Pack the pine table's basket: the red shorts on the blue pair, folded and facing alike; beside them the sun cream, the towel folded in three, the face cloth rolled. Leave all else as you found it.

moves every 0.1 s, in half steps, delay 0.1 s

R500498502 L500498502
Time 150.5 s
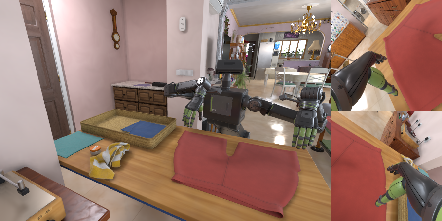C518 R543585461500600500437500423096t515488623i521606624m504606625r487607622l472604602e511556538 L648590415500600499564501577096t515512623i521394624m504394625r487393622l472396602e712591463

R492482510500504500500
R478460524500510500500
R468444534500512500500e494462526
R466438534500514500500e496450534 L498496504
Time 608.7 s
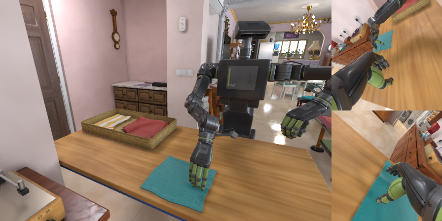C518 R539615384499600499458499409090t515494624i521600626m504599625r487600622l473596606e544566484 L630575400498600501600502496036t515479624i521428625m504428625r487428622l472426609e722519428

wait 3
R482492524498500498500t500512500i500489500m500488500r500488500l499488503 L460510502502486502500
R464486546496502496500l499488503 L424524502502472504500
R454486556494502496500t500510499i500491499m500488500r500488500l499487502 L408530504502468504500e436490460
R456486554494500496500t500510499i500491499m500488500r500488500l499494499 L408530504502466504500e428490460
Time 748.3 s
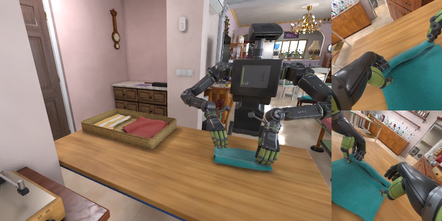C518 R573605434515594469499469405041t515519624i521575625m504574625r487575622l473576610e544570546 L610614417478597509537500593029t515475624i521431625m504431625r488431622l473429610e706558437

hold
hold
hold
hold
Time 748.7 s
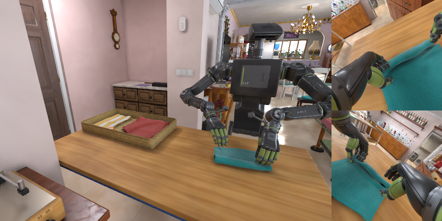C518 R574604436515593465503465407041t515519624i521575625m504574625r487575622l473576610e543569548 L610614417478597509537500593029t515475624i521431625m504431625r488431622l473429610e706558437

R502498502t500501500
Rt515505501i501511500m500505501
Rt541527493i502532497m500521503r499512501l498505499
Rt552548477i504554484m500555495r498529499l495515497
Rt537563461i505551477m500568480r496557485l490533487
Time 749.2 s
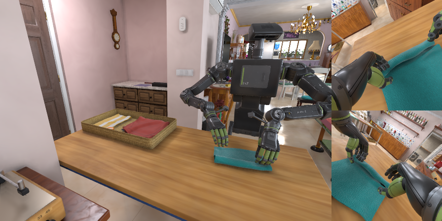C518 R574604436515593465503465407044t532525625i522587625m504581627r487578622l472577609e543569548 L609614417478597509537500593029t515475624i521431625m504431625r488431622l473429610e706558437

Rt502563454i504536476m500552476r497552480l491535483
Rt486542469m500525481r497537478l493527483
Rt487519486i501507493m500508492r499515487l497512490
Rt493506496i500503497m500504496r499507493l498507493
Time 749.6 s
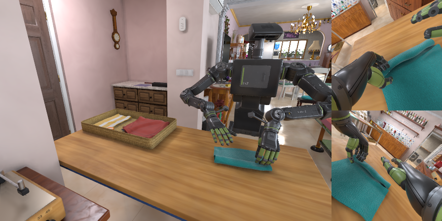C518 R574604436515593465503465407032t563598577i526641600m504649606r483638605l462615593e543569548 L610614417478597509537500593029t515475624i521431625m504431625r488431622l473429610e706558437

Rt497501500l500503497
Ri500501498l499503496
Ri500502498r500502498
hold
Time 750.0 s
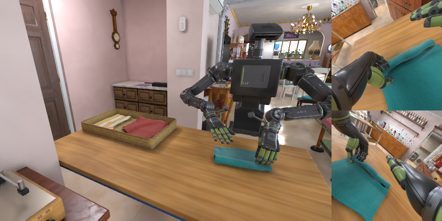C518 R574604436515593465503465407030t556604574i527644597m504653602r482645598l461621587e543569548 L610614417478597509537500593029t515475624i521431625m504431625r488431622l473429610e706558437

Ri500499501r500502498
Ri500499501r500502498l500500501
hold
Ri500499500l501500500
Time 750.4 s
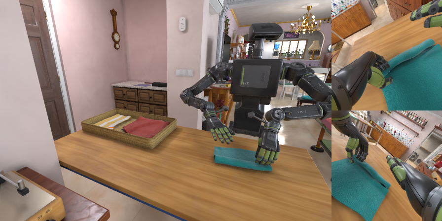C518 R574604436515593465503465406030t556603575i527644596m504653602r482647595l460623585e543569548 L610614417478597509537500593029t515475624i521431625m504431625r488431622l473429610e706558437

Ri500499501r500502497l500500499
Rr500502498
hold
Rr500501498l500499501
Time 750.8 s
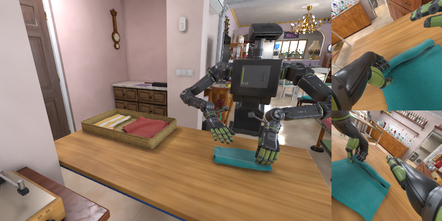C518 R574604436515593465503465406030t556603575i527643597m504653602r482648594l460623585e543569548 L610614417478597509537500593029t515475624i521431625m504431625r488431622l473429610e706558437

Rr500499501
R502504500r500498503
R504528494r500497504e508508492
R508554488498502500500r500498502l500500501e518518486
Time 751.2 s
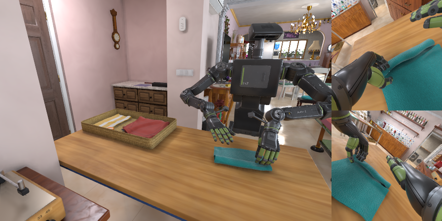C518 R574606435515593465503465407030t556603575i527643597m504653602r482647595l460622586e543570548 L610614417478597509537500593029t515475624i521431625m504431625r488431622l473429610e706558437

R508568484r500501499e524526484
R508570482r500499500l500501500e526528480
R508568482r500499501l500501499e528526478
R508564484r500499501l500501498
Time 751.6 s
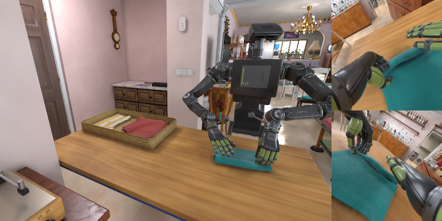C518 R575621431515592465502464407030t556603575i527643597m504653602r482645597l460623586e548574545 L609615417478597509537500593029t515475624i521431625m504431625r488431622l473429610e706558437

R506550492l500501498 L502498500
R502532500l500502498
R500522502l500502498
R502520502r500499501 L500496502
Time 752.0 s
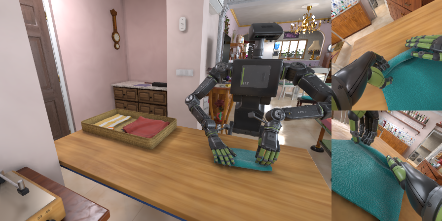C518 R576631430515592465502464407030t556603575i527643597m504653602r482645597l460622586e552578542 L610614416478597509537500593029t515475624i521431625m504431625r488431622l473429610e706558437

R502514502l499501498 L500488502
Rl499501498 L500480502
L502474502
Rl500502498 L502474502
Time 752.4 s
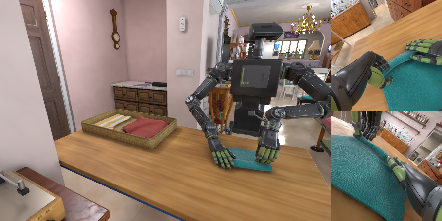C518 R576633430515592465502464407030t556603575i527643597m504653602r482644598l460622586e553579542 L609612417478597509537500593029t515475624i521431625m504431625r488431622l473429610e706558437

Rl500502498 L502478504492506502500
L502486510484512504500
Rl500501498 L502490512482514506500
L502488512482514506500
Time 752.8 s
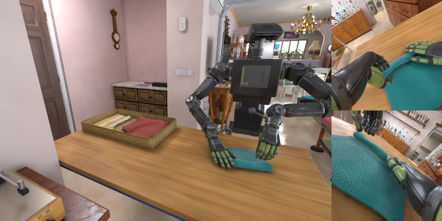C518 R576633430515592465502464407030t556603575i527643597m504653602r482644598l460624584e553579542 L610608418476597503542508590029t515475624i521431625m504431625r488431622l473429610e708557437

L502488512480514504500
L502488514480516504500
Rl499501498 L502490512480514506500e516500502
L502488512480514506500
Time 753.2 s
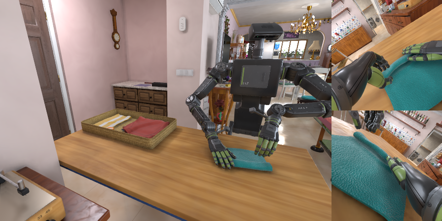C518 R576633430515592465502464407030t556603575i527643597m504653602r482644598l460623586e553579542 L610606419472596491551522583029t515475624i521431625m504431625r488431622l473429610e712557438

L502488512482514504500
Rl500502498 L504490512482514504500
hold
L502496504496504502500
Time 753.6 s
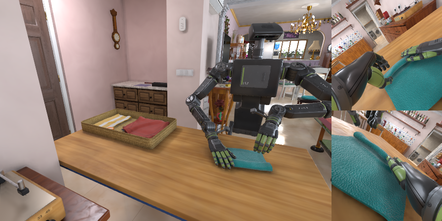C518 R576633430515592465502464407030t556603575i527643597m504653602r482644598l460622586e553579541 L610604421467593482558535574029t515475624i521431625m504431625r488431622l473429610e716558438

Rl500501498
Rl500501498
hold
Rl500501498
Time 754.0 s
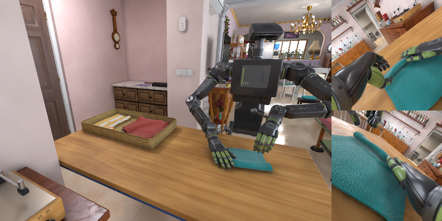C518 R576633430515592465502464407030t556603575i527643597m504653602r482644598l461622587e553579541 L610604421467592481558536573029t515475624i521431625m504431625r488431622l473429610e716558438

hold
L502498500
Rl499501498
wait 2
Rl500502498 Lt504498501i500496501m500499500
Lt527486498i501477500m500488503r500495501l500499500
Lt547467486i503451491m499458502r499483502l496489499
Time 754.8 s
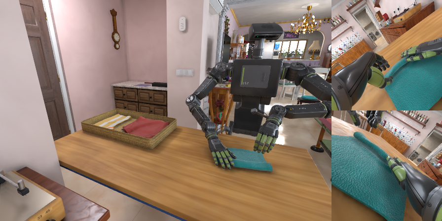C518 R576633430515592465502464407030t556603575i527643597m504653602r482644598l460622587e553579541 L610604421467592481558536573030t518474624i521428626m504431625r488430622l473429610e717558438

Rl500501498 Lt547449469i505441479m500431487r497451495l493476495
Rl500501498 Lt522441457i504454476m500434477r496440483l489459484
Lt497450461i503473480m501458476r497451479l492464481
Rl499501498 Lt486470477i501489490l495475482
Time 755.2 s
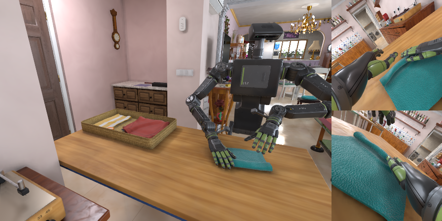C518 R576633430515592465502464407030t556603575i527643597m504653602r482644598l461622587e553579541 L610604421467592481558536573040t570417589i526366606m504358612r484375614l463395601e717558438

Lt490488490i501494494m500494493r499490491l498489490
Lt493497500m500497497r499493493l499494494
Rl500502498 Li500498498r499496496
Ll500499498
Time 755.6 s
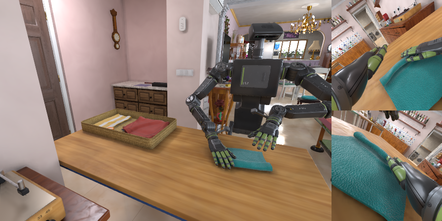C518 R576633430515592465502464407030t556603575i527643597m504653602r482644598l460621588e553579541 L610604421467592481558536573030t557397574i527357597m504347602r483357600l460378586e717558438

Lr500498498l500499499
Rl500501498 Ll500500499
Rl500501498 Ll500501500
Ll500500499
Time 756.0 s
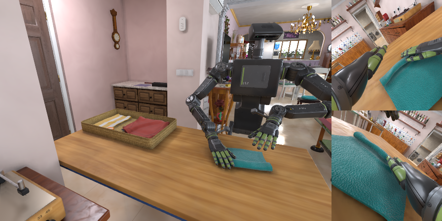C518 R576633430515592465502464407030t556603575i527643597m504653602r482644598l460622586e553579541 L610604421467592481558536573030t556397575i527356597m504347602r482355597l460377585e717558438

Rl499502498 Ll500500501
Ll500501502
Ll500501501
Rl500501498 Ll500499499
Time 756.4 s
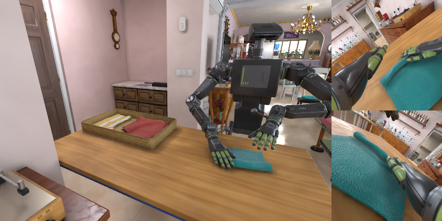C518 R576633430515592465502464407030t556603575i527643597m504653602r482644598l460623585e553579541 L610604421467592481558536573030t556397575i527356597m504347602r482355597l460378586e717558438

Rl500501498 Ll500499499
Rl500501499
Rl500499501 Ll500499499
Ll500500499
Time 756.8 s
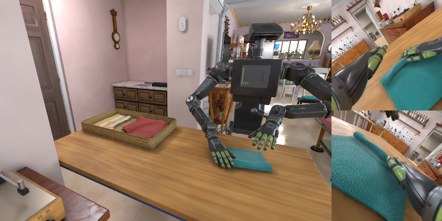C518 R576633430515592465502464407030t556603575i527643597m504653602r482644598l460625583e553579541 L610604421467592481558536573030t556397575i527356597m504347602r482355597l460377585e717558438

Rl500499500 Ll500500499
Rl501500500 L500504500
L496528500l500500501
Rl500499501 L490554502l500501502
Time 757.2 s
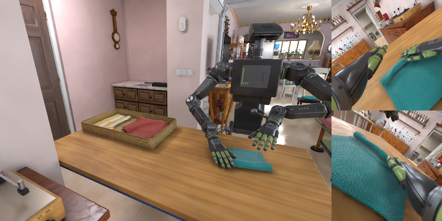C518 R576633430515592465502464407030t556603575i527643597m504653602r482644598l460623585e553579541 L610605421467592481558536573030t556397575i527356597m504347602r482355597l460377584e716558438

R500498502l499500500 L488564502l500501501e480532514
L488566502l500499499e478530514
L490566502500498500500l500500499e478532518
R500498502500500498500 L490564500e478534520
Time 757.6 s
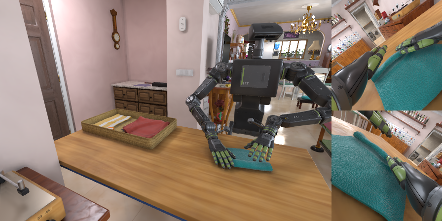C518 R576633430515592465502464407030t556603575i527643597m504653602r482644598l460623585e553579542 L607619421467593482558535573030t556397575i527356597m504347602r483355597l460376584e713565441

L494550502l499500500e484526516
R500496502 L500534502l499500500
L502526500
R502496502 L502524502l501501501
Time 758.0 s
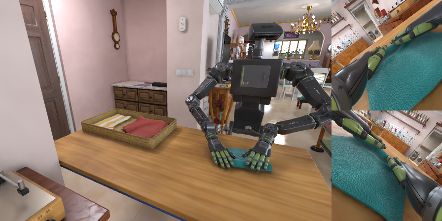C518 R576633430515592465502464407030t556603575i527643597m504653602r482644598l460623585e553578541 L606630421467593481558535574030t556397575i527356597m504347602r483355597l460377585e710570445

R504496508 L504512508
R506494514 L506500514
R506494518 L506494518
R506494518 L506492518
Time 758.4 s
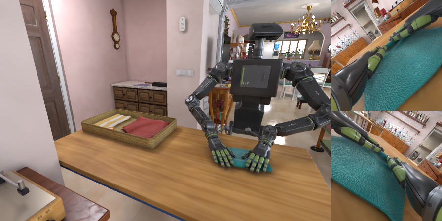C518 R576633432515592465502464407030t556603575i527643597m504653602r482644598l460623585e553579543 L607632423467593481558535574030t556397575i527356597m504347602r483355597l460378585e710572447

R508494516 L506494516
R508496516 L506496516
R506494516 L506496518
R506494518 L506494518
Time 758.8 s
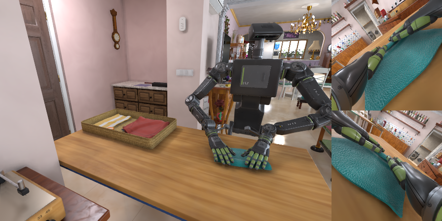C518 R578632435515592465502464407030t556603575i527643597m504653602r482644598l460623585e553580547 L608632426467593481558535574030t556397575i527356597m504347602r483355597l461378585e711573447

R506494518 L506494516
R508496518 L506494516
R508494516 L506494518e504498498
R506494516 L506494516
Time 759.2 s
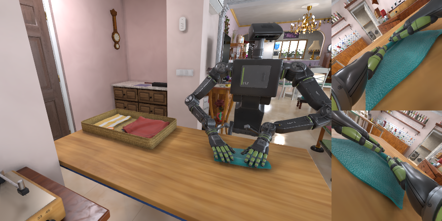C518 R579631439515592465502464407030t556603575i527643597m504653602r482644598l460623585e553581550 L609631430467593481558535574030t556397575i527356597m504347602r483355597l461378585e712574448

L504496510
hold
hold
hold
hold
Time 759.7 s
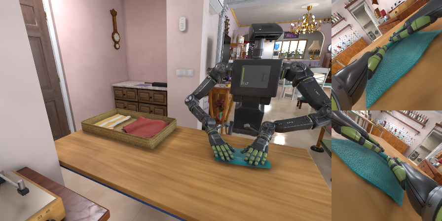C518 R579631440515592465502464407030t556603575i527643597m504653602r482644598l460623585e553581552 L609630431467593481558535574030t556397575i527356597m504347602r483355597l461377585e713574448

hold
R504496510 L504496508
R508494518500498502500 L506494514498500500500
R508494520 L506494518
R508492518 L506494518
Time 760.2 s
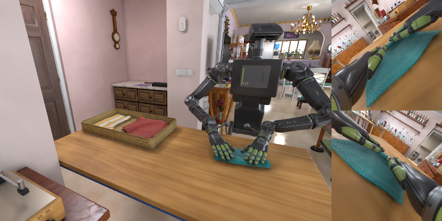C518 R580630442515592465503464407030t556603575i527643597m504653602r482644598l460623585e553581554 L610630432467592481558536573030t556397575i527356597m504347602r483355597l461377585e714574448

R508494518 L508494518
R508494520 L506494518500502500500
R506494520 L506496516
R506494518 L506496516
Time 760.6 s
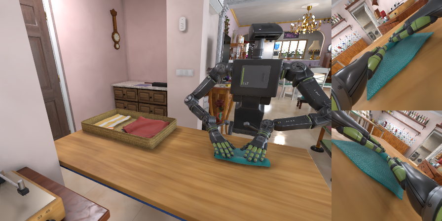C518 R581629446515592465503464407030t556603575i527643597m504653602r482644598l460623585e553581558 L611629436467592481558536573030t556397575i527356597m504347602r483355597l461377585e715575449

R508496518 L506494516
R508494518 L508494516
R506494520 L508496518e502500500
R506494518 L506496518
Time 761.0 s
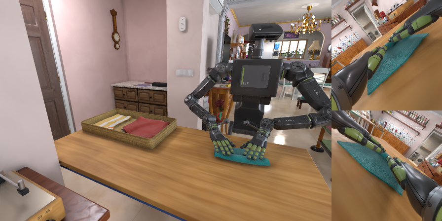C518 R583629449515592465503464407030t556603575i527643597m504653602r482644598l460623585e553582561 L612628439467592481558536573030t556397575i527356597m504347602r483355597l461377585e716575450

hold
hold
R502498500
hold
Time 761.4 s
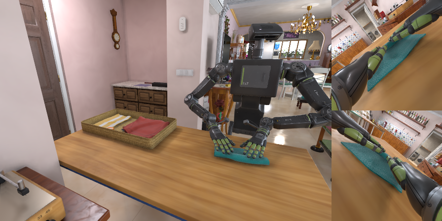C518 R583628452515592465503464407030t556603575i527643597m504653602r482645598l460623585e553582563 L613628442467592481558536573030t556397575i527356597m504347602r483355597l461377585e716575450

R500494500
R498480498
R498472494
R498480484
R498494476500500498500
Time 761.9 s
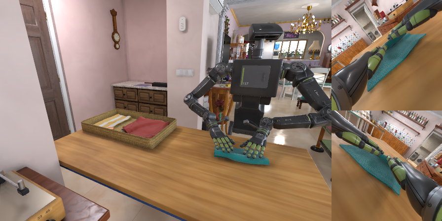C518 R583625451515592465503464407030t556603575i527643597m504653602r482645598l460623585e552581563 L613628442467592481558536573030t556397575i527356597m504347602r483355597l461377585e716575450

R496500472
R496500472500500498500
R496500472500500498500
R498504474500500498500 L502498502
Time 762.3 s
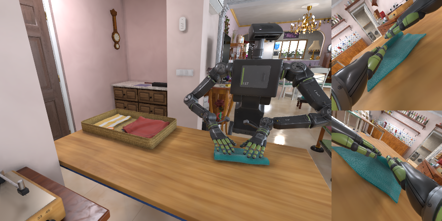C518 R582625445516592465502464407030t556603575i527643597m504653602r482645598l460623585e551580557 L613628442467592481558536573030t556397575i527356597m504347602r483355597l461377585e716575450

R498516484500500498500
R498528492
R500532496
R500528496 L502494500
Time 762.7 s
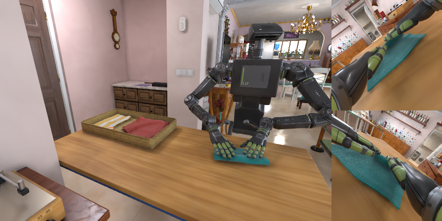C518 R581629441517592465502465407030t556603575i527643597m504653602r482645598l460623585e552581553 L613628442467592481558536573030t556397575i527356597m504347602r483355597l461377585e716575450

R500516498 L500482498
R500504500 L496472492
L494480480
L494492472502500502500
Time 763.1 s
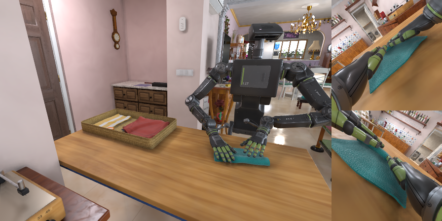C518 R581633440517592465502464407030t556603575i527643597m504653602r482645598l460623584e553582552 L613625441467592481558536573030t556397575i527356597m504347602r483355597l461377585e716574449

L494498468
L494500468
L494498468500502502500
L494502472500502504500e496490490
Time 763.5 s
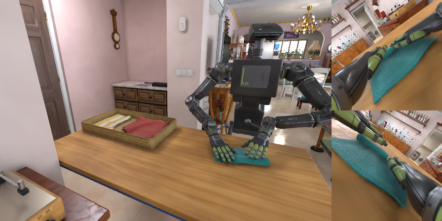C518 R581633440517592465502464407030t556603575i527643597m504653602r482645598l460623584e553582552 L611625434467592482558535573030t556397575i527356597m504347602r483355597l461377585e716572447

L498516480
L498528492
L498532496
R502498504 L500530498
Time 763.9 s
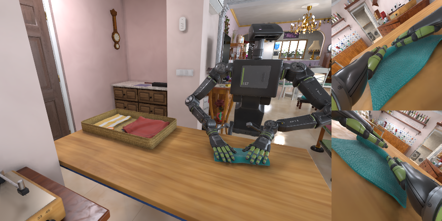C518 R581633440517592465502464407030t556603575i527643597m504653602r482645598l460623584e553582552 L610628429465592482558536573030t556397575i527356597m504347602r483355597l461377585e715572447

R504496510 L504516506
R506496518 L508500516
R508494522 L508494522
R508494522 L508494522
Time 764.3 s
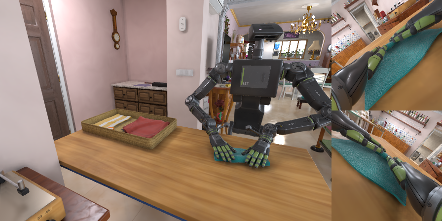C518 R581632442517592465502464407030t556603575i527643597m504653602r482645598l460623584e553582554 L610632430465592482558536573030t556397575i527356597m504347602r483355597l461377585e715575449

R508494522 L508494522
R508494522 L508494522
R508492520 L508494522e502498500
R508494520 L508494522
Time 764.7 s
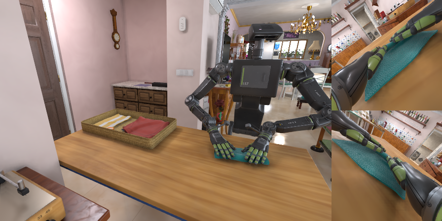C518 R583631446517592465502464407030t556603575i527643597m504653602r482645598l460623584e554583558 L612631435465592482558536573030t556397575i527356597m504347602r483355597l461377585e716576450

R508494522 L506494520
R508494522 L508496522
R510494522 L508494522
R508494520 L506494520
